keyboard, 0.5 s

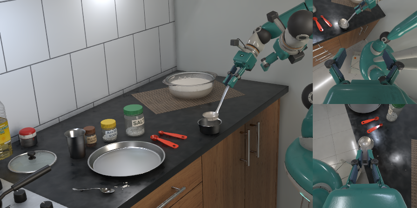R 244 534 1651, -62 65 -45, -59 0 81, 13. L 341 362 1301, -1 59 80, 93 -30 23, 96. Camera 707, -2 34 94, 100 6 0

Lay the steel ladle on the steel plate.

R> a13 r8 s10 x13
